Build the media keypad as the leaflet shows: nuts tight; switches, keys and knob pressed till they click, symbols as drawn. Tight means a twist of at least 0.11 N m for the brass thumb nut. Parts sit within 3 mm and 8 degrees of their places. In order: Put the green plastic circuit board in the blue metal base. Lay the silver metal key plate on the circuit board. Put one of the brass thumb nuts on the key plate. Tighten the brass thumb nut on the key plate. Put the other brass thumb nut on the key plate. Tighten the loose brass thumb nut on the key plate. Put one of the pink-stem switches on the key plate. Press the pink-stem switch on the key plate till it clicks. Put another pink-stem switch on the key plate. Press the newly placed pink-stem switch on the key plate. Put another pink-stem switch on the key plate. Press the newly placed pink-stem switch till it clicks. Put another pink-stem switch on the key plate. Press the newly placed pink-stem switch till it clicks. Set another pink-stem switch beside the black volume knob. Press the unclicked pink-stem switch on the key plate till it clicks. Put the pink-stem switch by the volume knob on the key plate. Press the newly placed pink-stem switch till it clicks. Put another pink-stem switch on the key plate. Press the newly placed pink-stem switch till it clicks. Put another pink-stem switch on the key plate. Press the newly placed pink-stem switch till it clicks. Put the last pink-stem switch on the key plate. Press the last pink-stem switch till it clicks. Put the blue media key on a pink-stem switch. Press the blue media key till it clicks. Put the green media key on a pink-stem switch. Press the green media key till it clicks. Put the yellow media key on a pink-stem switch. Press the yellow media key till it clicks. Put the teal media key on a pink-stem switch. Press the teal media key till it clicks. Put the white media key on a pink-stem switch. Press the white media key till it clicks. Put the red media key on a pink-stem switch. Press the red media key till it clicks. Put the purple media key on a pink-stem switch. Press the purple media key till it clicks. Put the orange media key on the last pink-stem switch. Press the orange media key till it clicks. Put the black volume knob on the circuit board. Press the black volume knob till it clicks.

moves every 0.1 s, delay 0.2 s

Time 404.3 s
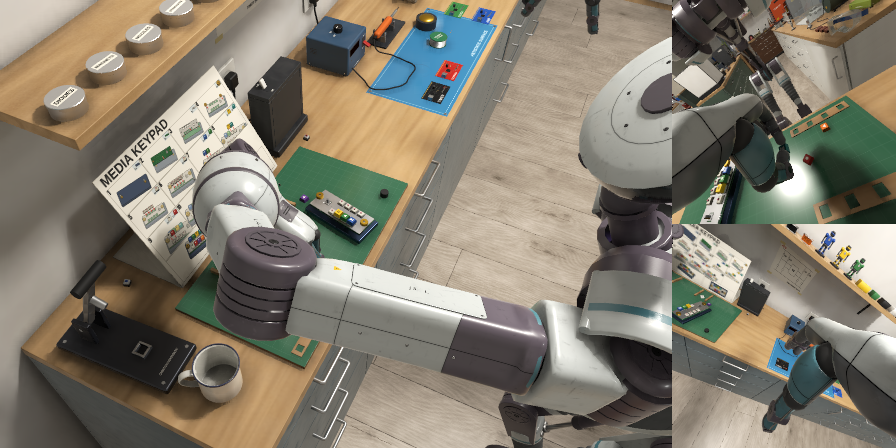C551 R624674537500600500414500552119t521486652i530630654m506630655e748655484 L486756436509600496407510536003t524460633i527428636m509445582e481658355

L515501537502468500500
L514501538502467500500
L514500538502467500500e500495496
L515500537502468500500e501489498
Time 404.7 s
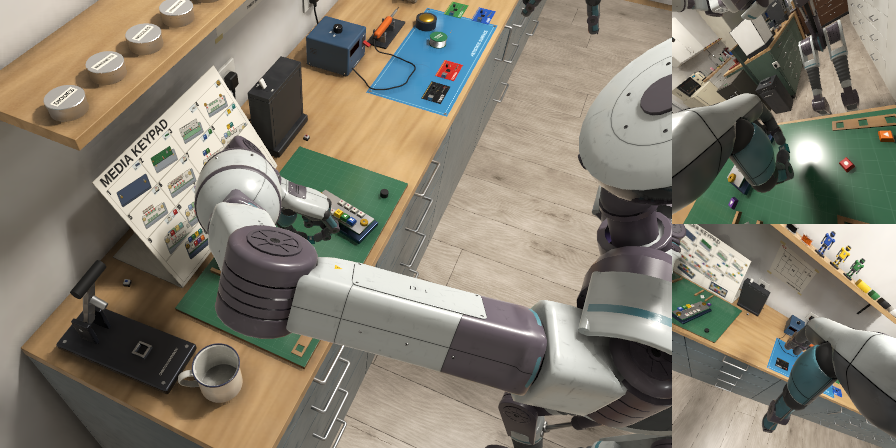C551 R625674537500600500414500552119t521486652i530630654m506630655e748655483 L493756452509600500401509490003t524460633i527428636m509445582e481659356

L515501537502468500500e502488500
L514502535502469500500e504487504
L512503532502473500500
L509509521502482500500
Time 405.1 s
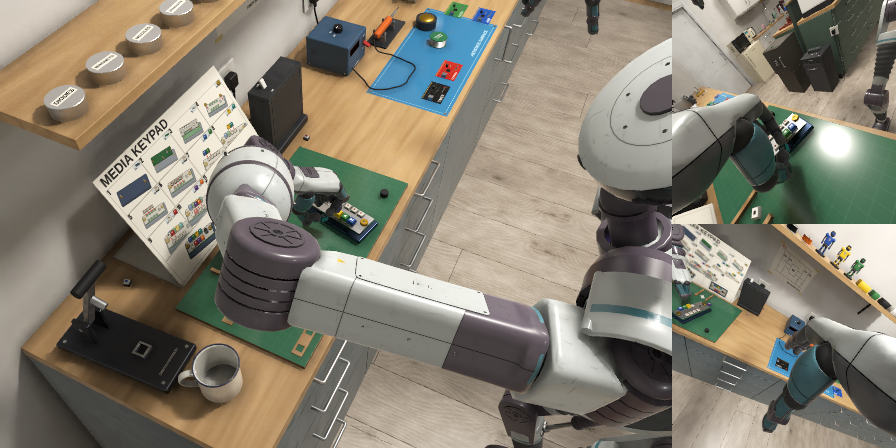C551 R625674537500600500414500551119t521486652i530630654m506630655e748655484 L499756469508600504417509445003t524460633i527428636m509445582e482655356

L504512510502490501500
L502508503
L500503501
L500501500501500500500
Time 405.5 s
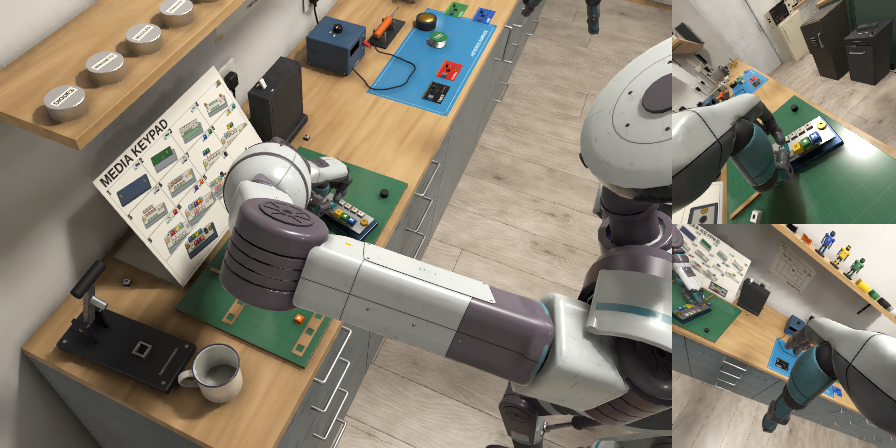C551 R625674537500600500414500552119t521486652i530630654m506630655e748654484 L503759478506600506436509424003t524460633i527428636m509445582e484651360

hold
hold
hold
hold
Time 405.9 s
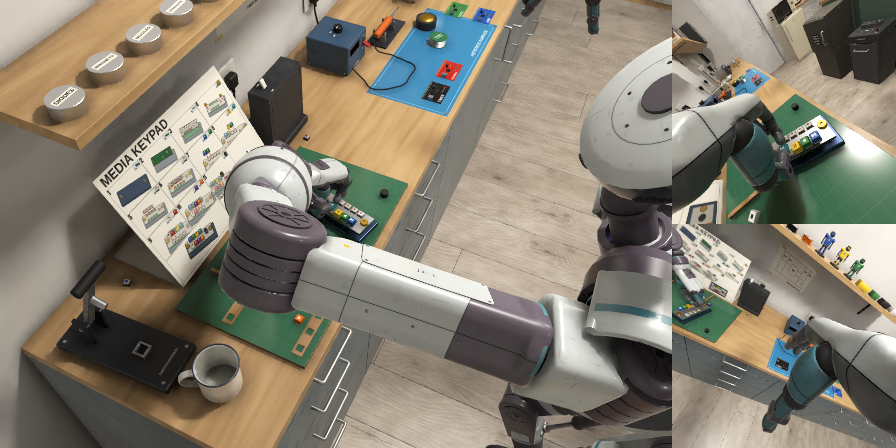C551 R625674537500600500414500552119t521486652i530630654m506630655e748655483 L503760479506600508437510423003t524460633i527428636m509445582e484652360

L500503499500498500500
L501505499500495500500
L501506499
L500505500
L500504500
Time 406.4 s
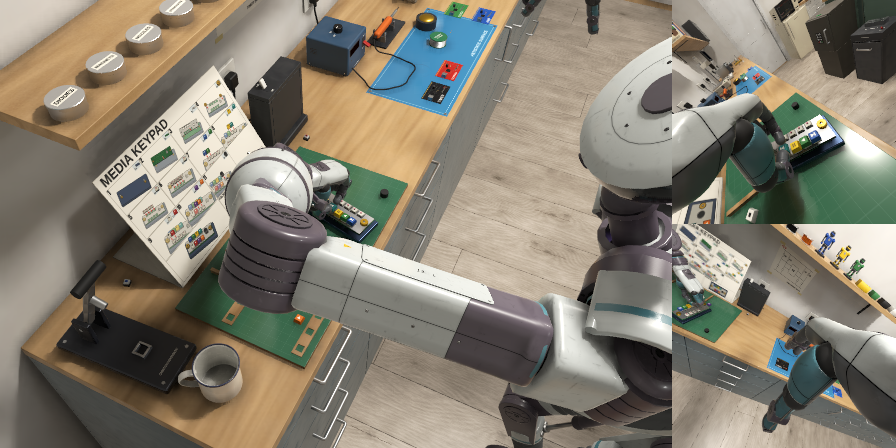C551 R625674537500600500414500552119t521486652i530630654m506630655e748655484 L503761478506600508439510421003t524460633i527428636m509445582e484651360

hold
hold
hold
Lt500498500i500502499
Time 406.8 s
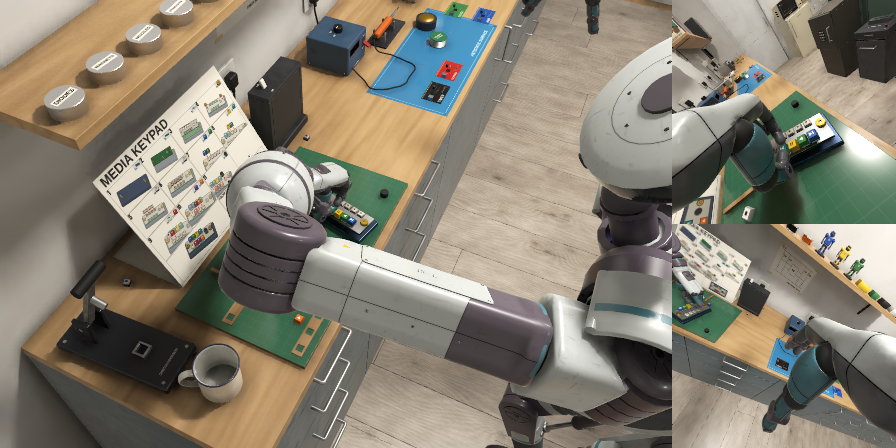C551 R625674537500600500414500552119t521486652i530630654m506630655e748655484 L503762478506600508440510421003t524460633i527428636m509445582e484652360

Lt501500500i500501500
Lt500501500i500499500
hold
Lt500502500i500498500
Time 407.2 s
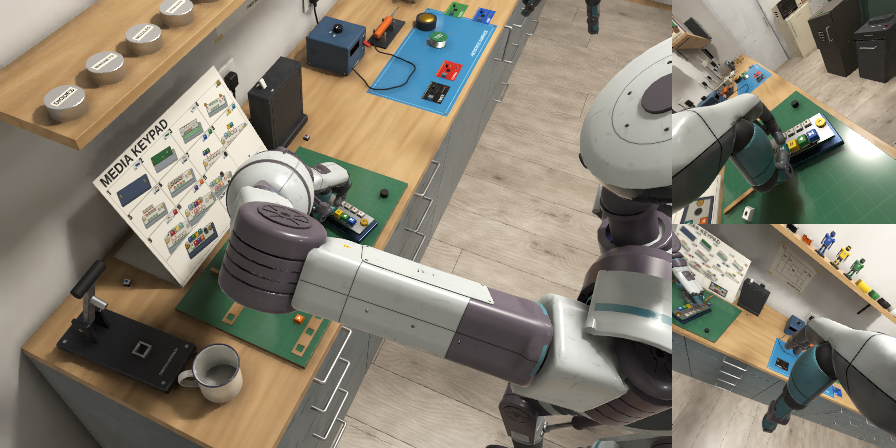C551 R625674537500600500414500552119t521486652i530630654m506630655e748655483 L503762478506600508440510421003t524460633i527428636m509445582e484652360

Lt500502500i500496500m500500502
Lt500505500i499492500m500501506
Lt500504500i499494499m500500508
Lt500502500m500500507
Lt500499500m500499505
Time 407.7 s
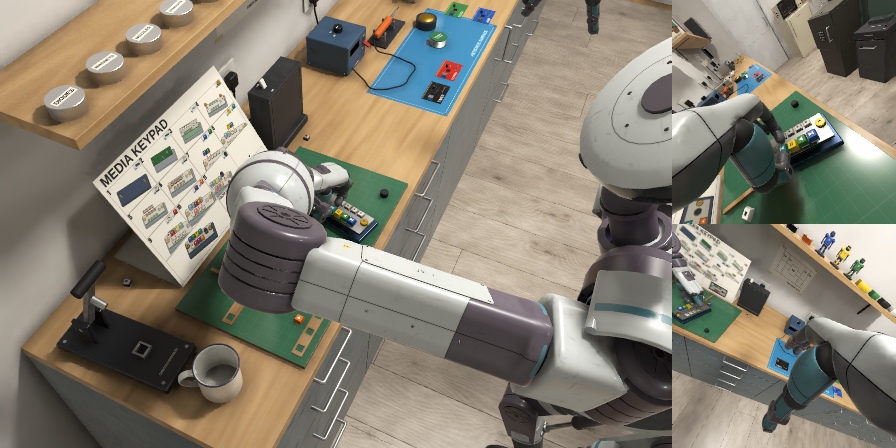C551 R625674537500600500414500552119t521486652i530630654m506630655e748655483 L503762478506600508440510421008t524463633i527424636m509446584e484652360

L499497500
L499493499m499500502
L496491496499501501500
L492494490497503502500
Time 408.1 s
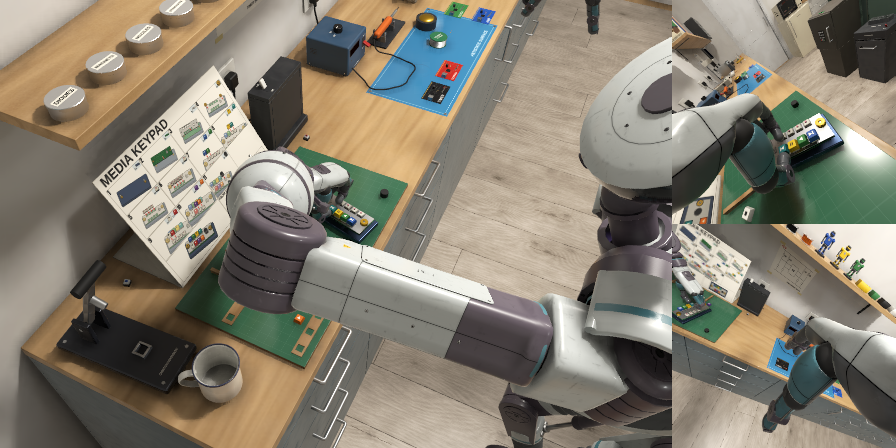C551 R625674537500600500414500552119t521486652i530630654m506630655e748655483 L503762478506600508440510421011t524465633i526420635m509445592e484652360

L490500489497504502500
L493507493
L497511497499501500500
L499511499
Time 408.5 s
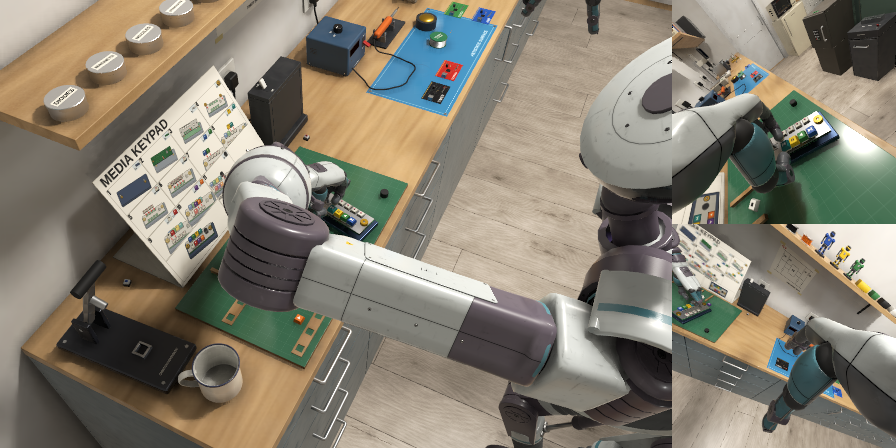C551 R625674537500600500414500552119t521486652i530630654m506630655e748655483 L500760475504600505437506423011t524464633i526420635m508446592e484649359

L500513500
L499515499
L499515499i499498504
hold
